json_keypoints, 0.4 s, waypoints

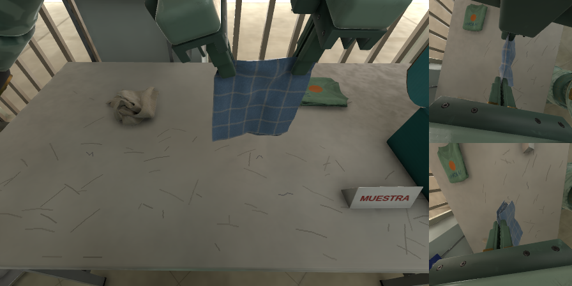R 473 -117 276, 31 3 -95, -95 -1 -31, 3. L 468 -16 275, 29 -34 -89, -95 1 -31, 3. Base. Head 0 50. Camera 214 0 415, 64 0 -77, 0 -100 0
{"right": {"points": [436.0, -121.1, 390.1, 484.1, -117.1, 279.6, 462.2, -117.3, 272.5]}, "left": {"points": [433.1, 24.8, 382.2, 457.4, -15.9, 271.4, 479.1, -16.1, 278.6]}, "base": [0.0, 0.0, 0.000], "head": [0.000, 0.872]}

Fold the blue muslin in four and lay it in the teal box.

{"right": {"points": [435.9, -121.1, 390.1, 482.6, -117.1, 279.2, 463.6, -117.3, 273.0]}, "left": {"points": [433.1, 24.9, 382.2, 458.5, -15.9, 271.8, 478.0, -16.1, 278.2]}, "base": [0.0, -7.5, 0.000], "head": [0.001, 0.869]}
